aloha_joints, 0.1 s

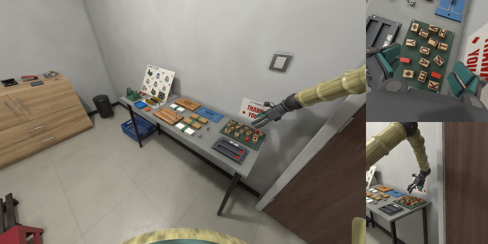R joints 138 37 -5 88 18 -44 87, 805 -496 112, 29 50 -82, 77 -63 -11, 112. Torso joints 567. Base. Camera 137 -3 641, 79 -2 -61, -2 -100 0
[2.407, 0.654, -0.092, 1.529, 0.316, -0.768, 1.517, 1.00, 0.567, 0.000, 0.000, 0.000]

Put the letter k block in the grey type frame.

[2.421, 0.597, -0.165, 1.510, 0.344, -0.777, 1.506, 1.00, 0.567, 0.000, 0.000, 0.000]
